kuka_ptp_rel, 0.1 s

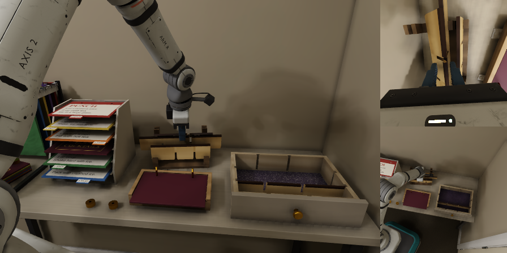R joints 7 32 107 23 26 40, 643 -33 114, 31 13 -94, -86 -38 -34, 27. Torso joints 429. Camera -34 -350 459, 85 36 -39, 38 -92 -2

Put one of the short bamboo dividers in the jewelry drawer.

PTP_REL {A1 -0.05, A2 0.06, A3 -0.46, A4 -0.20, A5 0.43, A6 0.06}
